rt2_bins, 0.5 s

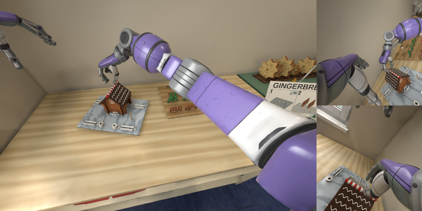R 699 -29 194, 5 13 -99, 53 84 14, 23, tips 15 27 125, 24 65 125, 6 66 125, -10 41 66. L 650 151 375, 17 -20 -97, -63 74 -26, 96, tips 15 12 123, 21 -106 124, 4 -106 125, -13 -107 122. Base. Camera 160 -34 513, 64 -30 -71, -43 -91 0

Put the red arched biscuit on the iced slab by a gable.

0 128 128 129 128 128 128 194 128 128 128 128 128 128 128 128 128 128 128 128 128 128 128 128 128 128 0 128 128 128 128 128 128 128 128 128 128 128 128 127 126 129
